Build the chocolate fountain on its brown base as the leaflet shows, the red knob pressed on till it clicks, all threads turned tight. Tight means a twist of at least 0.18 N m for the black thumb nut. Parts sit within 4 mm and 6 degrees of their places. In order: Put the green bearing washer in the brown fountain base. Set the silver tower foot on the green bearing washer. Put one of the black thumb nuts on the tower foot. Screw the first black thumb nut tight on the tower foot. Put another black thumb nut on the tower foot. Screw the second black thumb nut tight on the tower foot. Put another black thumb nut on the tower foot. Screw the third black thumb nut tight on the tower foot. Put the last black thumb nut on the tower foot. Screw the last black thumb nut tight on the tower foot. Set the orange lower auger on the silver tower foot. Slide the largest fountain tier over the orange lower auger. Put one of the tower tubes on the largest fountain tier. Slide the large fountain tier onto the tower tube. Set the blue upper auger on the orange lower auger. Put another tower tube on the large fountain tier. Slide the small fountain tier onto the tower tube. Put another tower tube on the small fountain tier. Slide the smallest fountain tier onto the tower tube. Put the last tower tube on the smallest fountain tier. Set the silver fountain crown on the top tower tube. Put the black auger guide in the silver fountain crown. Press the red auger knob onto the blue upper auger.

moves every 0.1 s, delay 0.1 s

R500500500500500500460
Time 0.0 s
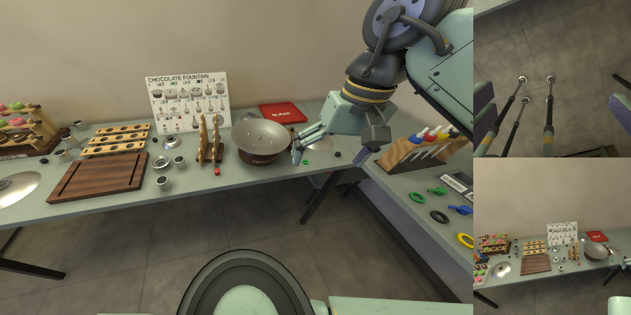C545 R549564312500600500599500488120e585543239

R504504506500500500460
R509510515500500500460
R515517525499501500460
R520522533499501500460
R522526538500501500460e504509523
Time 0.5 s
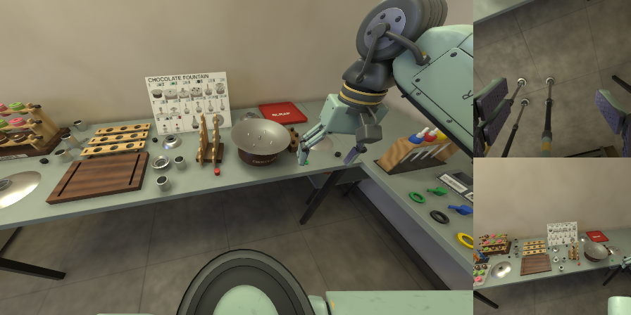C545 R553568318500600499599500488097e586545243

R524528540500502500460
R524528540501502499461
R524529540501502499500
R523530541501503499500e499503523
R522531541502503499500e496497522
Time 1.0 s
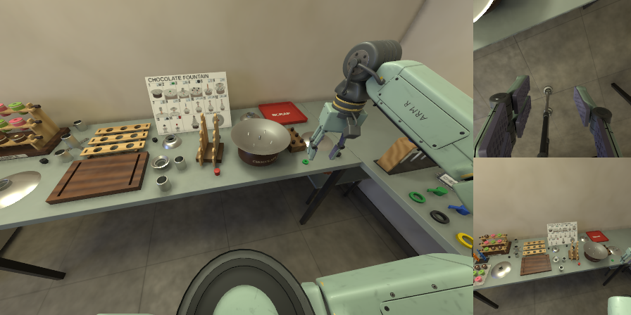C545 R566585341499600498599501484047e588551257

R521531540503503499500e497504524
R519531540503503499500
R518533542502503499500
R515533542501503499500
R512532541
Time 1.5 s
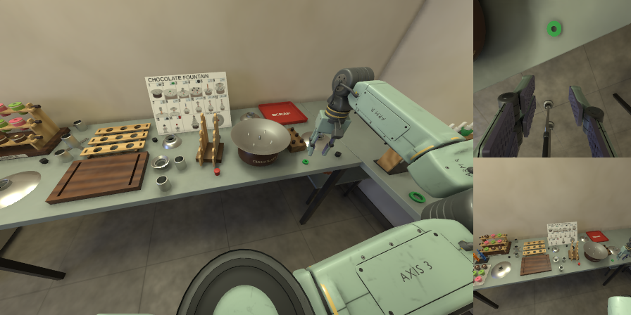C545 R576600361500600500598500479040e586555273

R510529539501502500500
R508525534
R505517524500501499500
R503510514
R501503506
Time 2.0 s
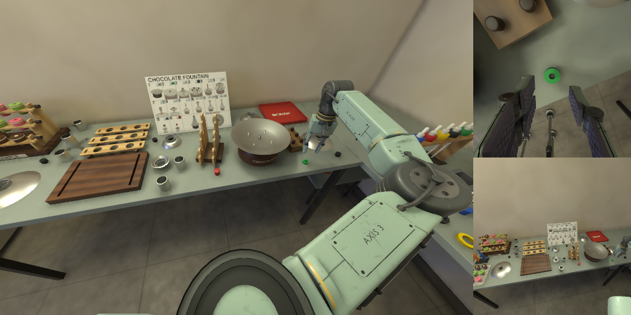C545 R581615380500600499597500476040e580563290

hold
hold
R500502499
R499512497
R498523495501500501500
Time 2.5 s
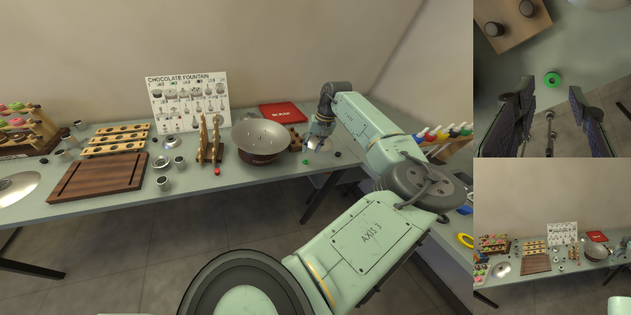C545 R581616381500600500597500476040e580563291

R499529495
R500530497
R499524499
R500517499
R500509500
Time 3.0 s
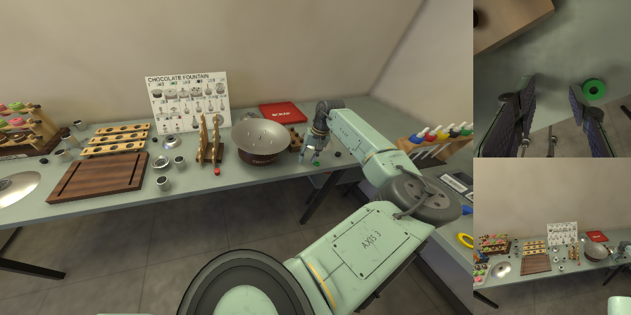C545 R580630379500600500597500476040e582570288

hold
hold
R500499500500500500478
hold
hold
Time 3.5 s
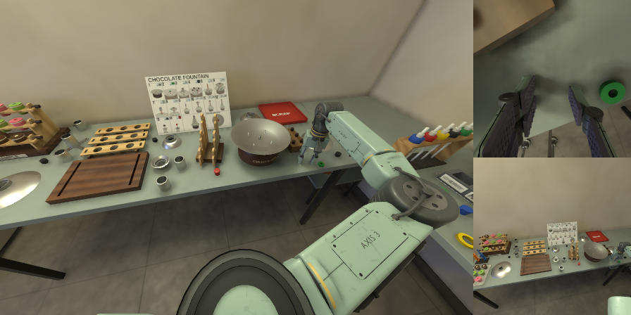C545 R580632379499600501597501476037e583572288

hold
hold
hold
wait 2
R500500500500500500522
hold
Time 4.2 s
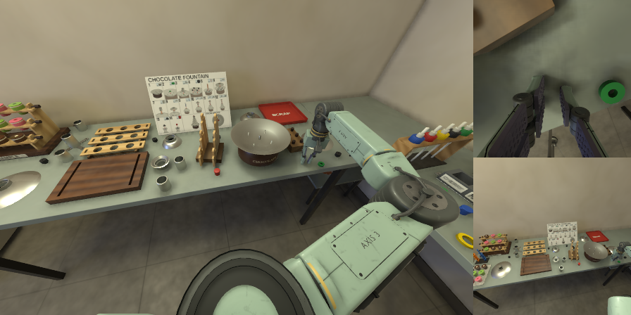C545 R580632379499600501597501476018e583571288

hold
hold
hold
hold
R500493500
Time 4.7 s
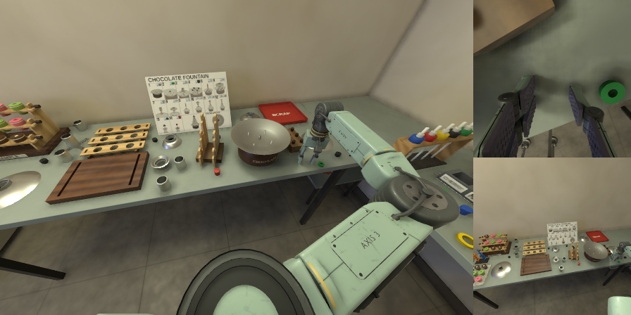C545 R580632379499600501597501476040e583571288

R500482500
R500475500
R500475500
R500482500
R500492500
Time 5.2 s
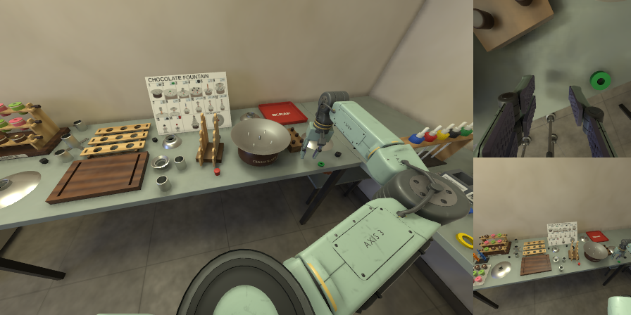C545 R580622379500600501597501476040e582567289

hold
R500500500
hold
R505500499500501499500
R515500496500503499500
R525500494500505500500
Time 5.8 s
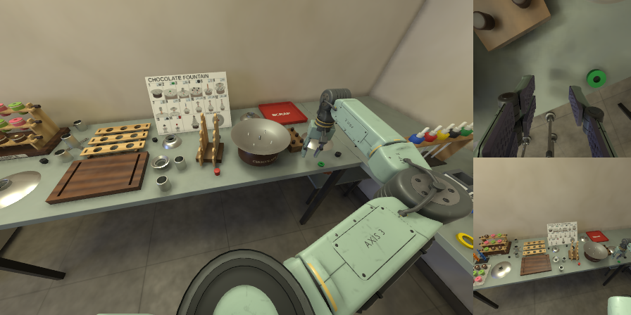C545 R582621379500600501597500475040e582566288

R533501493500507500500
R531501493500507500500
R524500494500506500500
R515500497
R506500499500501499500
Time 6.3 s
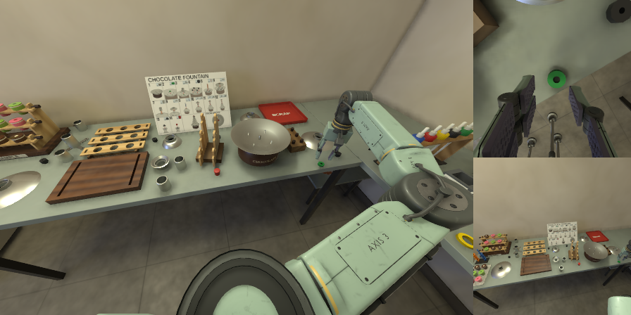C545 R596621376500600500593500464040e583566286

hold
hold
hold
R500509500
R500517500499500501500
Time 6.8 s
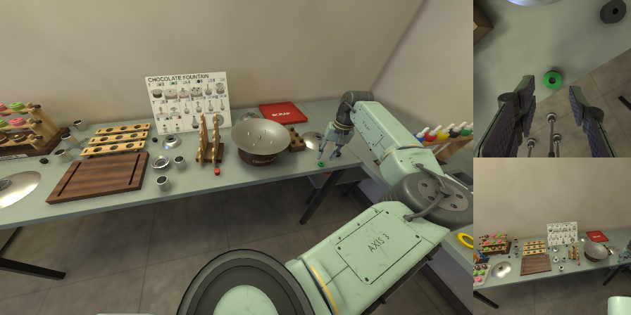C545 R597621376501600501593500463040e583566286

R500521500
R500521500500500500500
R500516500
R500512500
R500506500
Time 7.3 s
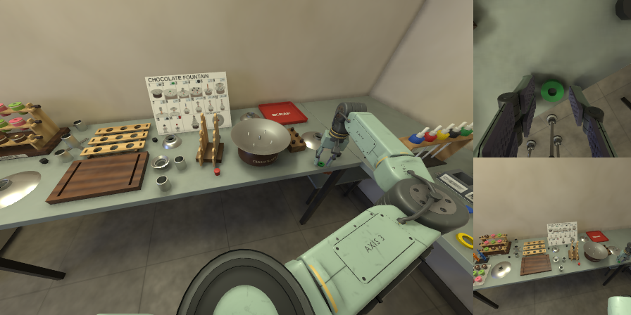C545 R597631375500600500593500463040e584571286

R500502500
hold
R500500500500500500478
hold
hold
hold
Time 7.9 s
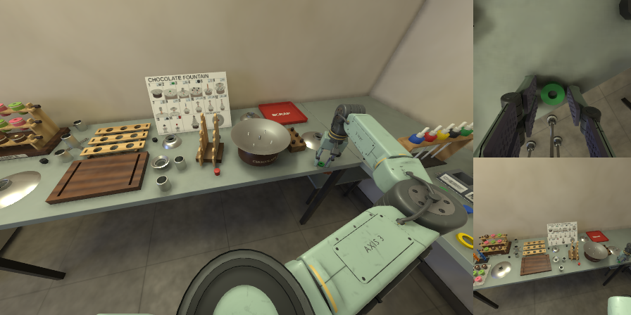C545 R597632375500600500593500463032e584572286

hold
hold
hold
R500500500500500500490
hold
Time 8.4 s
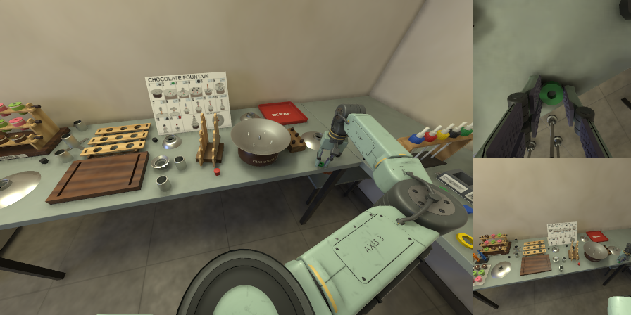C545 R597632375500600500593500463025e584572286

hold
hold
hold
R500490500
R500481500
R497479501
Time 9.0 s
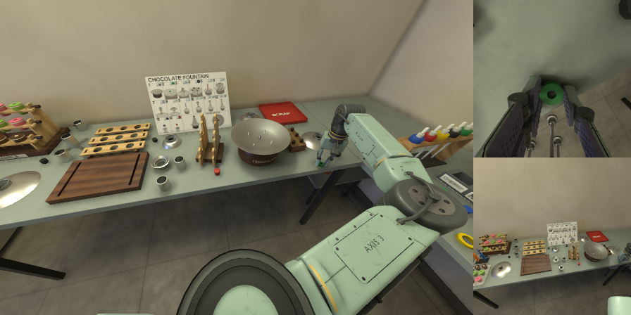C545 R597631375500600500593500463025e584571286

R492481502
R483477504
R476471506
R469466508
R464464510501500500500
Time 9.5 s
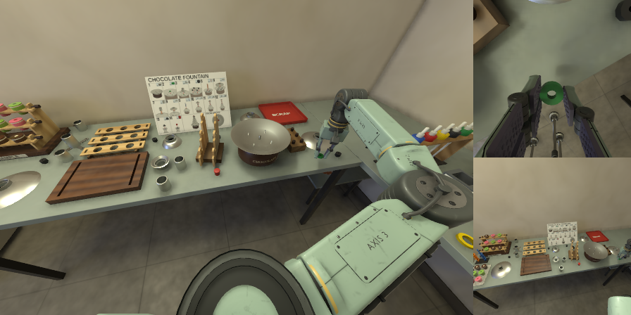C545 R591618377500600500593500463025e582564287

R462464510
R462467511501500500500
R460470513501501500500
R457474514501501500500
R454481515502502499500
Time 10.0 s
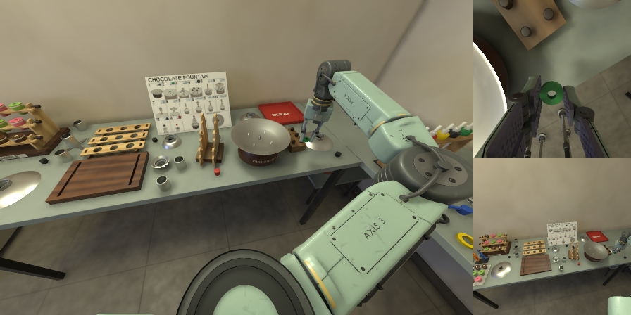C545 R573601382501600502593500463025e577555293

R453489516502502499500
R451499516501501500500
R452507514
R455513511498499501500
R458515508497498502500
